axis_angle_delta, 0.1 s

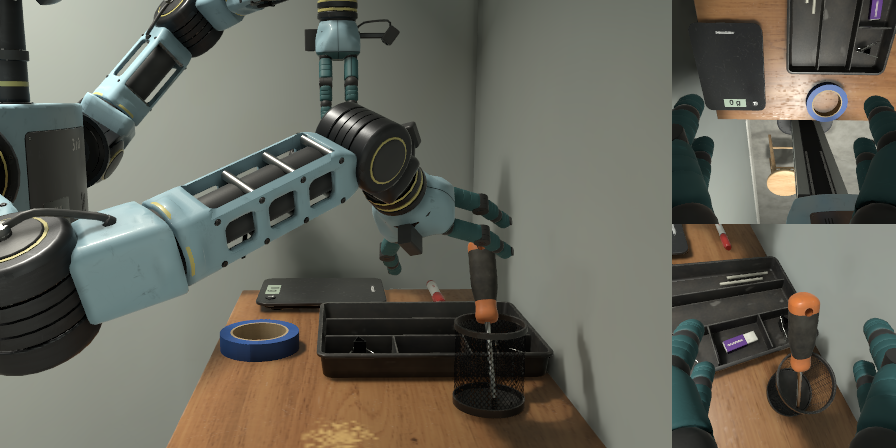R 601 -130 1086, 46 70 -55, 89 -40 24, 112, tips 19 -66 131, 19 66 131, -19 65 131, -19 -66 131. L 481 168 1229, 1 0 -100, 0 -100 0, 112, tips 19 66 131, 19 -66 131, -19 -66 131, -19 66 131. Camera 476 -940 1250, 0 99 -17, 100 0 -1

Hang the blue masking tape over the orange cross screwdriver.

right position: -5.0 3.1 -1.4; rotation: -0.63 0.76 -0.17 8.7; thumb: 0.0 0.0 0.0; index: 0.0 0.0 0.0; middle: 0.0 0.1 0.0; ring: 0.0 0.0 0.0
left position: -4.2 4.8 0.0; rotation: 0.02 0.99 -0.15 0.6
